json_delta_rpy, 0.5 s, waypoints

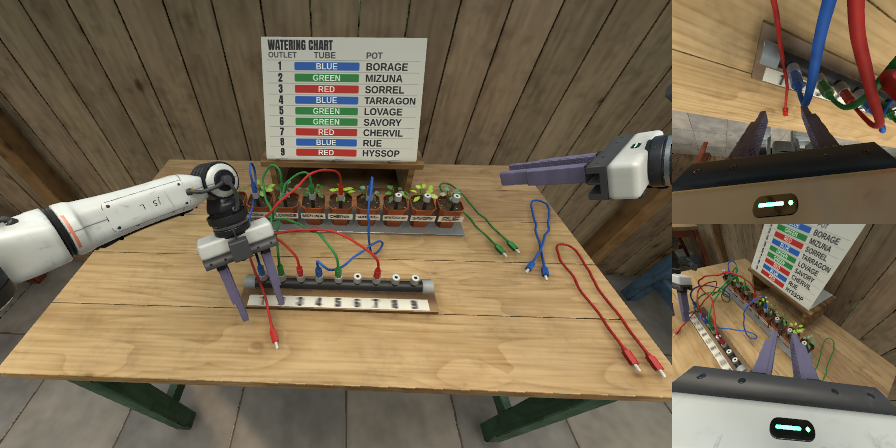R 515 -379 285, 70 45 -56, 54 -84 0, 24. L 446 98 63, -43 -16 -89, 34 -94 0, 62. Base. Head -8 45. Camera 150 -11 576, 70 -10 -71, -14 -99 0

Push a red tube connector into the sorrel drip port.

{"right": {"position": {"x": 0.1, "y": 0.0, "z": 0.0}}, "left": {"position": {"x": -36.2, "y": -14.8, "z": -29.6}, "rotation": {"roll": 5.3, "pitch": -13.9, "yaw": -6.3}, "grip": 0.21}}
